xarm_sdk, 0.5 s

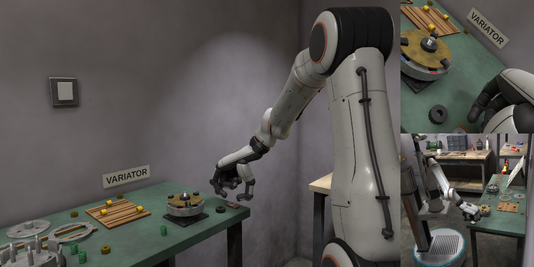R 463 -374 24, 4 0 -100, 100 -2 4, 18, tips 24 39 155, 24 94 157, 9 61 105, -14 57 94, -30 56 85. Camera 66 444 370, 53 -84 -14, -85 -53 -3
arm.set_servo_cartesian([462.9, -373.9, 24.1, 177.9, 0.0, 89.0])
arm.set_gripper_position(112)
arm.move_thumb(24.3, 38.7, 155.0)
arm.move_index(24.0, 94.5, 157.1)
arm.move_middle(8.9, 61.4, 105.1)
arm.move_ring(-13.9, 57.2, 94.0)
arm.move_little(-29.9, 55.7, 84.6)

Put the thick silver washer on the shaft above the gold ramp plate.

arm.set_servo_cartesian([462.8, -373.9, 6.3, 178.0, 0.0, 89.4])
arm.set_gripper_position(114)
arm.move_thumb(24.2, 38.9, 155.0)
arm.move_index(23.9, 94.3, 157.0)
arm.move_middle(8.8, 61.7, 104.7)
arm.move_ring(-14.0, 57.5, 94.0)
arm.move_little(-29.7, 56.0, 84.4)
